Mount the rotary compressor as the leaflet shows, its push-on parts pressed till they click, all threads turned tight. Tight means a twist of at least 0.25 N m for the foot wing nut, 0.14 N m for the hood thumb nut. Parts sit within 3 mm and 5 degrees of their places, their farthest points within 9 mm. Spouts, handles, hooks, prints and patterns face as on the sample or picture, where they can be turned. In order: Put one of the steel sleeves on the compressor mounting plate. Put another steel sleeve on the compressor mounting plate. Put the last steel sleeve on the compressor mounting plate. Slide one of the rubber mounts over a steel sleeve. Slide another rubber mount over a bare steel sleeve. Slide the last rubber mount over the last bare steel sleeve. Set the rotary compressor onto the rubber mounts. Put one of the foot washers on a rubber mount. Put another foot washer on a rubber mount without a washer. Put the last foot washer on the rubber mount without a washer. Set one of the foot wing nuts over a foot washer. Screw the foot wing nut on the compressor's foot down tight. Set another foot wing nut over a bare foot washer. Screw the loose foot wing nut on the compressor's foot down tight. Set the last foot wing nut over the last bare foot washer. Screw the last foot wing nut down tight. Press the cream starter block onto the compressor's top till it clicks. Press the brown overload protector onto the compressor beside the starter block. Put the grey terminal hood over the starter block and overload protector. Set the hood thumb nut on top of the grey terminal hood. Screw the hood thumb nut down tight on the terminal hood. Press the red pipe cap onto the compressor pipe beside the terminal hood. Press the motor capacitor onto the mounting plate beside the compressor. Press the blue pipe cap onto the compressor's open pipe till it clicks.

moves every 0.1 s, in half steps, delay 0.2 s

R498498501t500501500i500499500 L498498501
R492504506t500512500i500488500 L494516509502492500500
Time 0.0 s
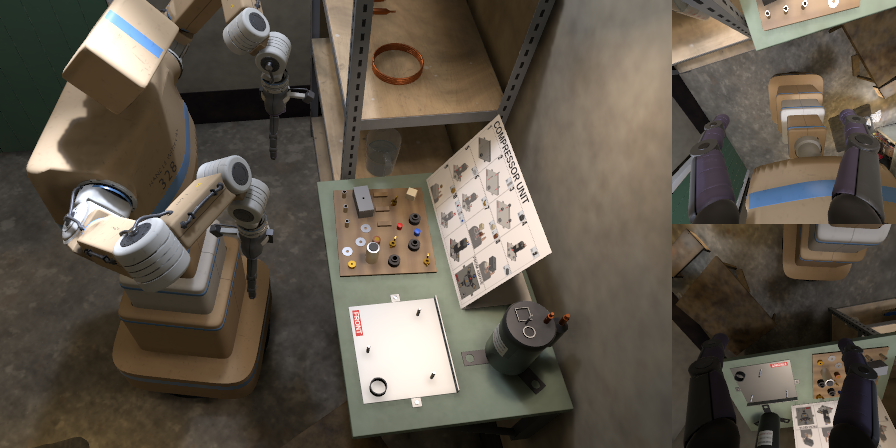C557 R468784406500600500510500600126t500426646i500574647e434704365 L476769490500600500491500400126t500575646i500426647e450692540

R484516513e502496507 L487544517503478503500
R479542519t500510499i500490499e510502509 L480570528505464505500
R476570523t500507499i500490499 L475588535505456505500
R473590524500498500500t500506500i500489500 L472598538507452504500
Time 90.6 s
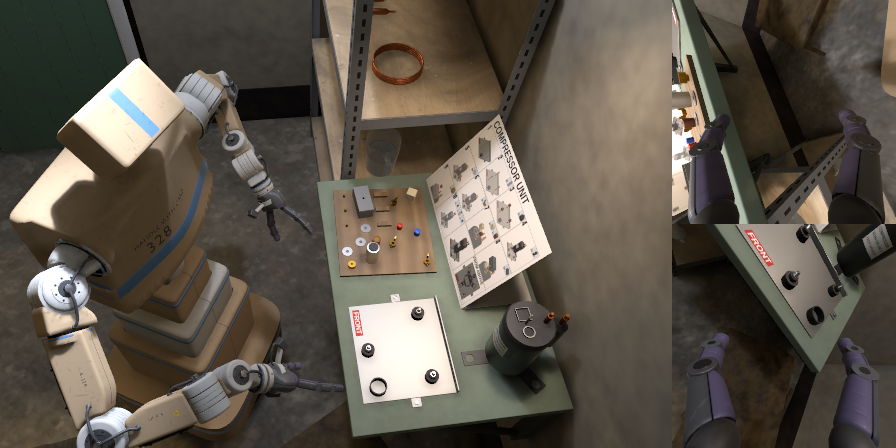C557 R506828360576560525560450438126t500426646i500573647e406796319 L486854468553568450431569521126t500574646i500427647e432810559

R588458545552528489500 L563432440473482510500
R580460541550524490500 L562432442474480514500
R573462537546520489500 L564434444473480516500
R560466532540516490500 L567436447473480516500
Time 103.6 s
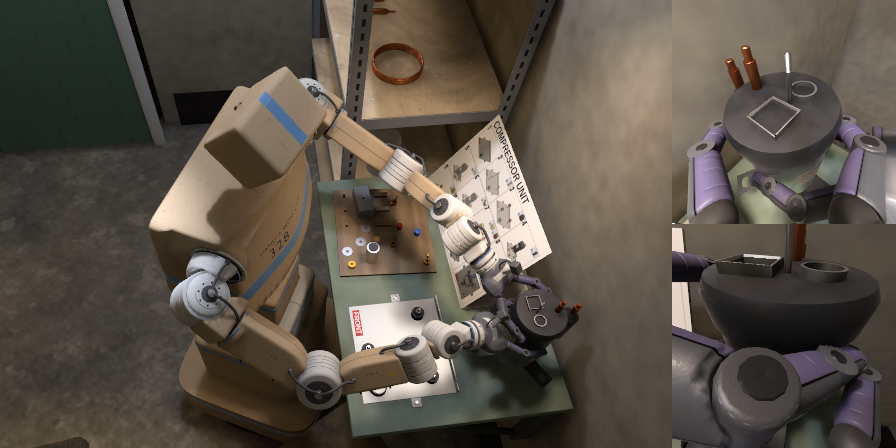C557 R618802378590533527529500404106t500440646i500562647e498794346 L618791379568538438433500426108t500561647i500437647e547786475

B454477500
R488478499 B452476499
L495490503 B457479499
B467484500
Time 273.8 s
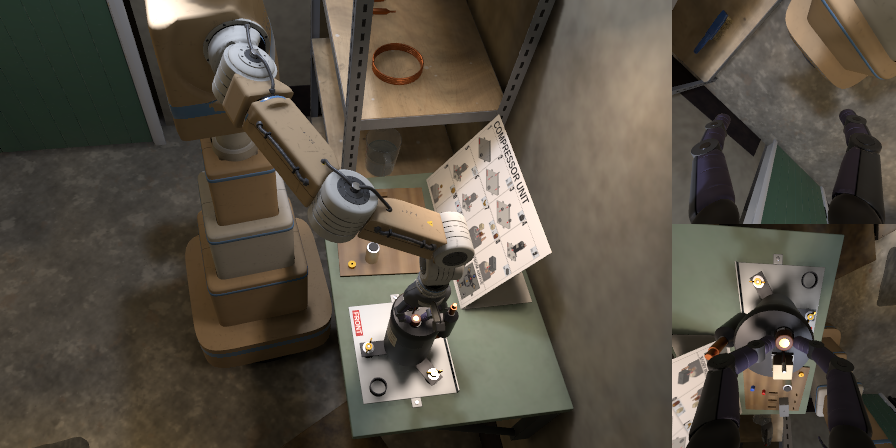C557 R554787376497600499401497487020t500482645i500518646e509692382 L432864595505600508451509413126t500574646i500427647e401747574

R498476501t500495501i500506500
R498478501t500498501
R498486501
hold
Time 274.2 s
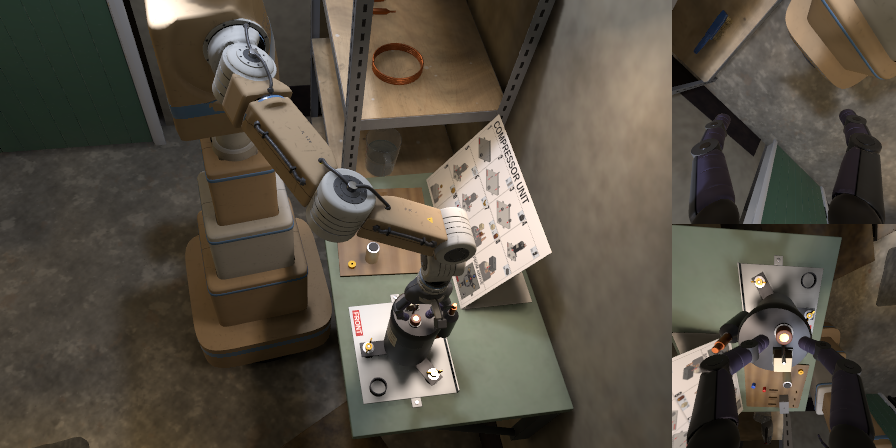C557 R554783376497600499401497487035t500474646i500525646e508691381 L432864595505600508451509413126t500574646i500427647e401747574

hold
R497496503
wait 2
R503482521500510498500t500493500i500507500
R507470545499520496500t500481500i500518500
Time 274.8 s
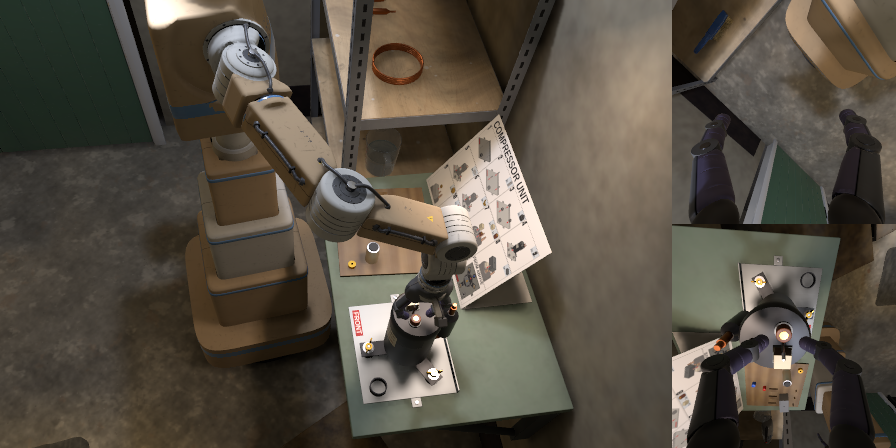C557 R554782376497600499401497487035t500474646i500526646e508690381 L432864595505600508451509413126t500574646i500427647e401747574

R506478564500528494500t500471500i500529500
R507494576502534492500t500474500i500525500
R503510583503538495500t500483500e511504507
R501518585503538497500t500495500
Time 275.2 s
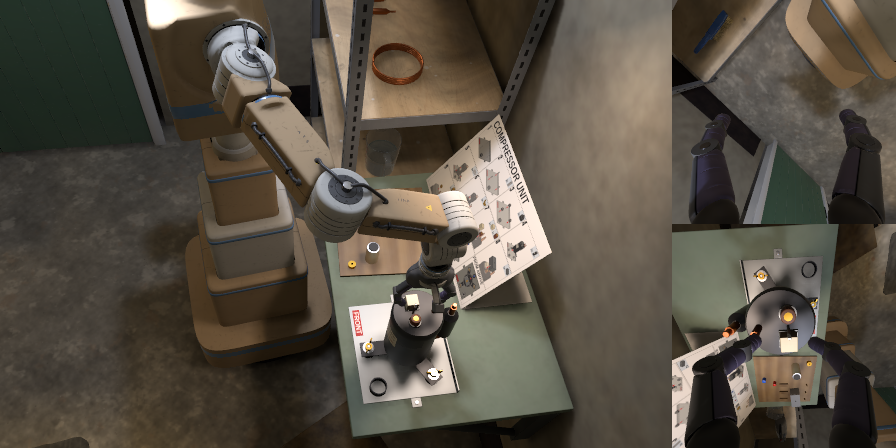C557 R556779386500600499400500503079t500451646i500547647e508690380 L432864595505600508451509413126t500574646i500427647e401747574

R496524588503536497500
R489530592500538498500
R480534594502536499500
R475540597502536500500
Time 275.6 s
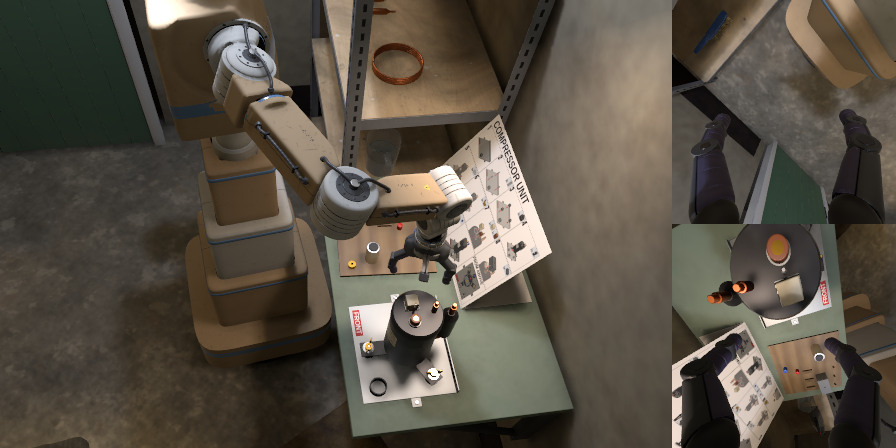C557 R556785407503600500406503533098t500442646i500557646e512693384 L432864595505600508451509413126t500574646i500427647e400747574

R469542595502536500500
R468544593501534502500
R466548594501534502500
R466548592501532502500
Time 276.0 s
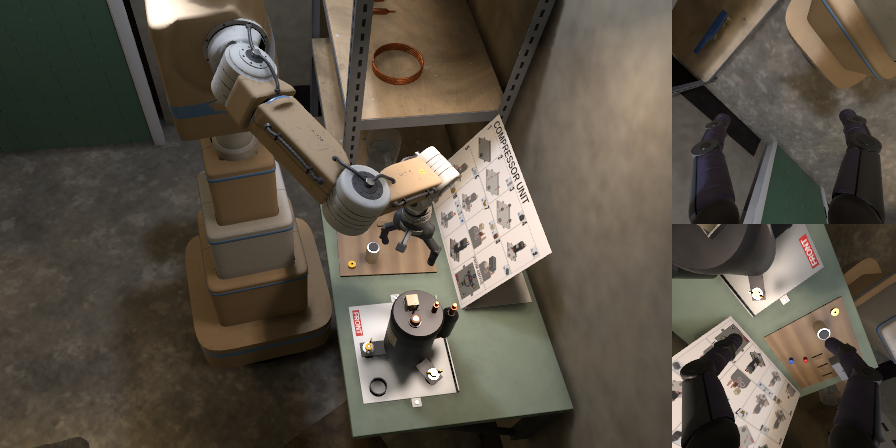C557 R551793425503600500416502554098t500442646i500557646e518701391 L432864595505600508451509413126t500574646i500427647e400747574

R466546592500532502500
R466546592500534502500e524544566
R468546591500534500500
R472548594502534500500
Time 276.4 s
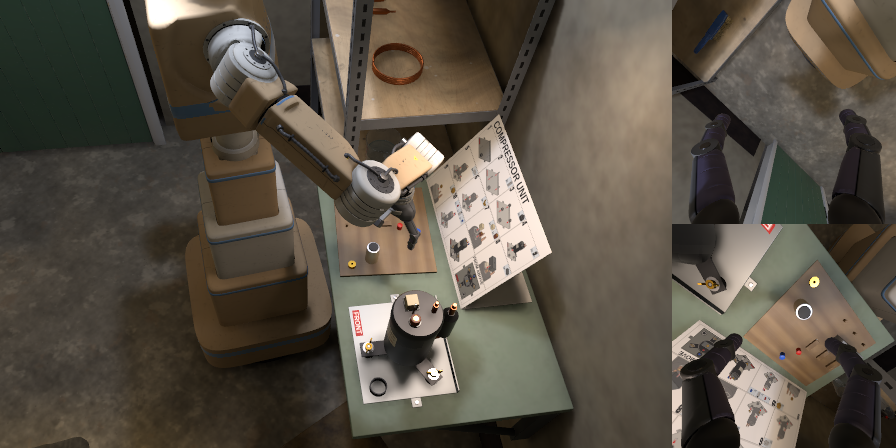C557 R544805447501600500433501574098t500442646i500557646e523711404 L432864595505600508451509413126t500574646i500427647e400747574

R472548592502534500500
R474546593500536500500
R475544591500534500500
R475544589500532498500
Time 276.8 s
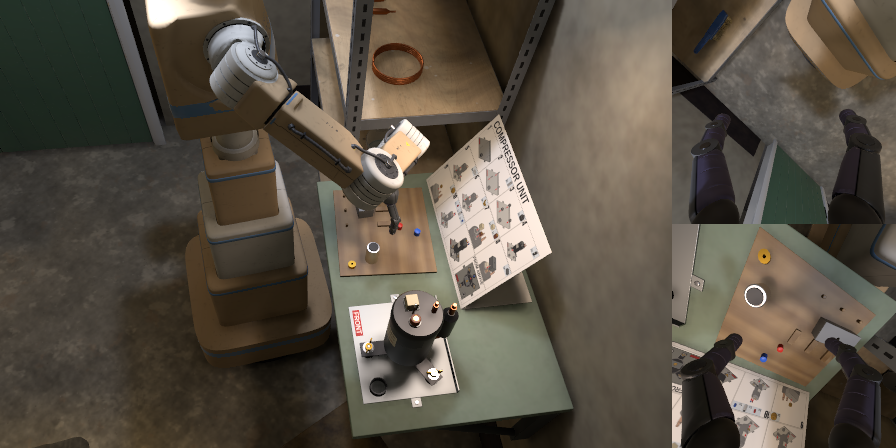C557 R539815464500600500451500587098t500442646i500557646e525722421 L432864595505600508451509413126t500574646i500427647e400747574

R479538575500528498500
R482532562500524500500
R485526550500520500500
R489520536500514498500
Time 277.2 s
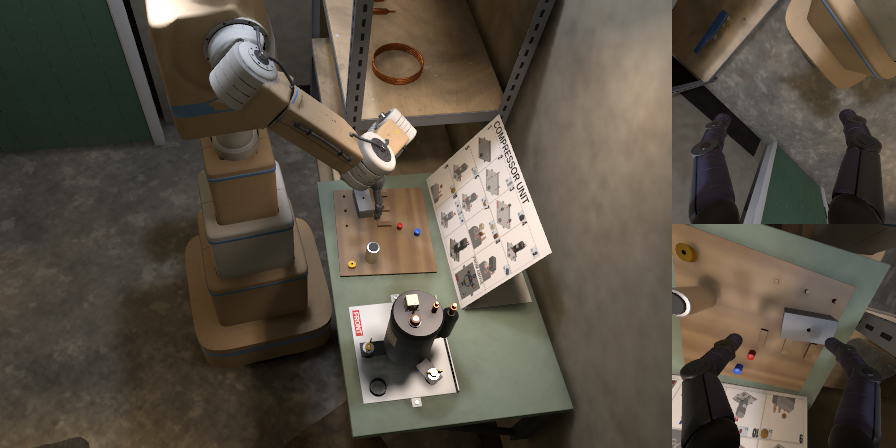C557 R534825483500600499475500597098t500442646i500557646e522729438 L432864596505600507451509413126t500574646i500427647e400747574

R493510519
R497502505502502500500
hold
hold
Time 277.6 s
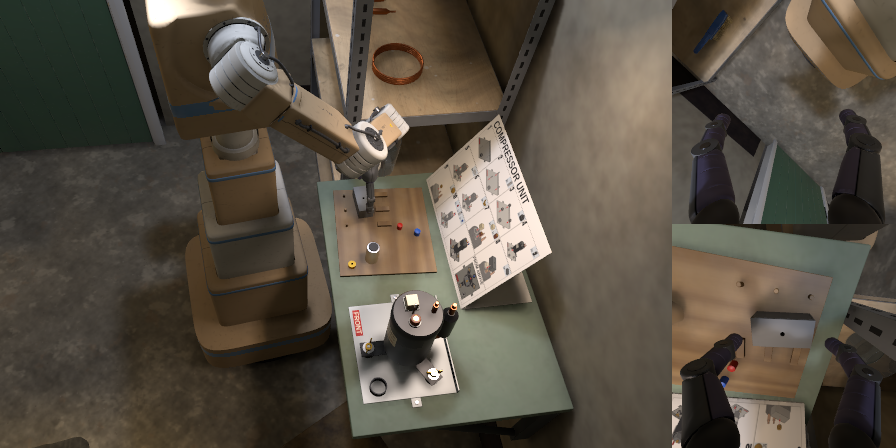C557 R532828489500600500481500598098t500442646i500557646e520731443 L432864596505600507451509413126t500574646i500427647e400747574

hold
hold
R501498496
hold
hold
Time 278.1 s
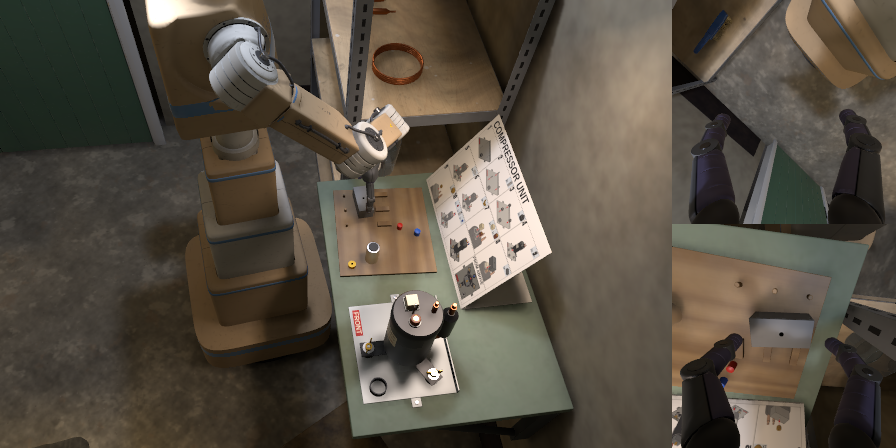C557 R533828488499600500481500598098t500442646i500557646e520731443 L432864596505600507451509413126t500574646i500427647e400747574

hold
Re510490502
Re518478509
Re523472514
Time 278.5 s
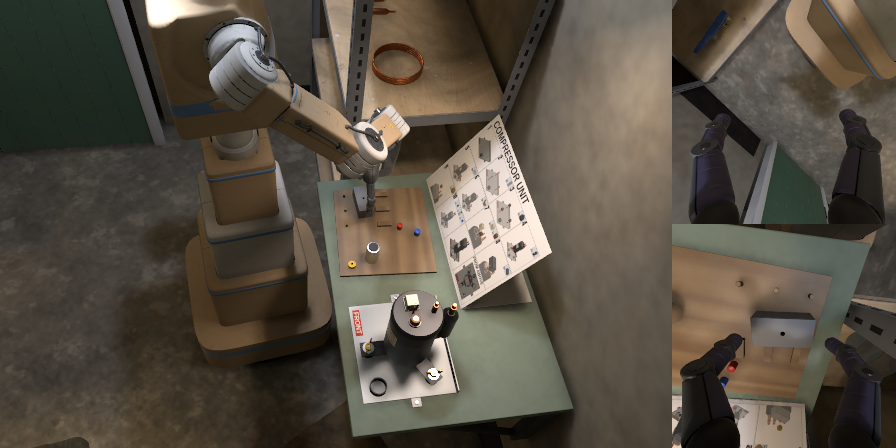C557 R533828488499600500481500598098t500442646i500557646e521730443 L432864596505600507451509413126t500574646i500427647e400747574

Re523468516
Re522468518
Re521466522
Re519468523
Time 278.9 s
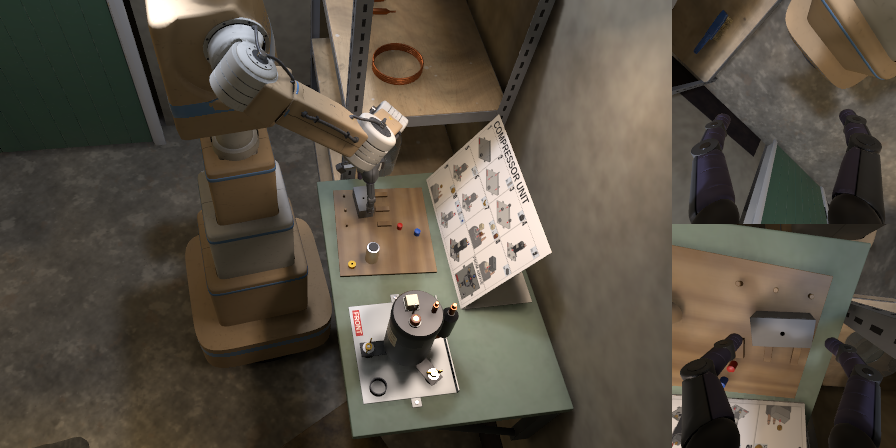C557 R533828488500600500481500598098t500442646i500557646e526724446 L432864596505600507451509413126t500574646i500427647e400747574

Re516470525
hold
hold
hold
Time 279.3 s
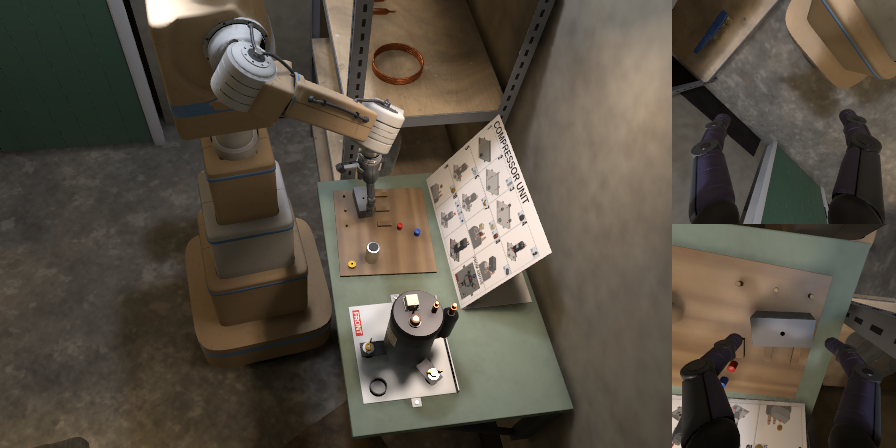C557 R533828488500600500481500598098t500442646i500557646e529718450 L432864596505600507451509413126t500574646i500427647e400747574

hold
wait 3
R497508495500500498500
R498518493
R498524493
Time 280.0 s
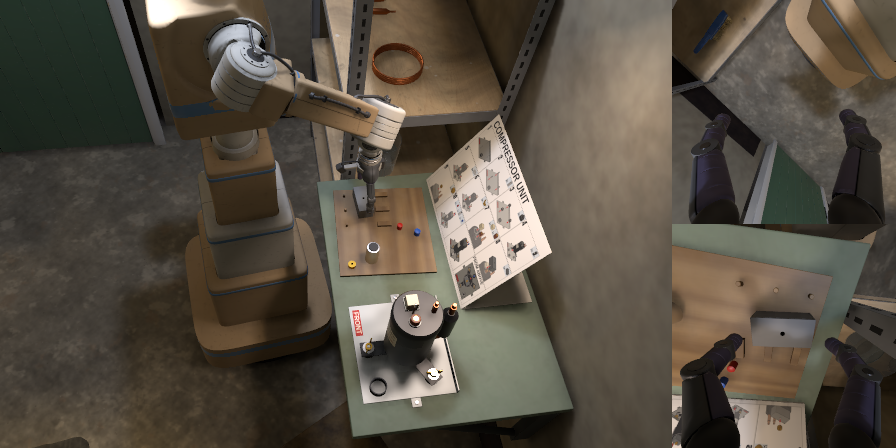C557 R533830488500600500481500598098t500442646i500557646e529719450 L432864596505600507451509413126t500574646i500427647e400747574

R497526495
R499520498
R499514498
R500506500
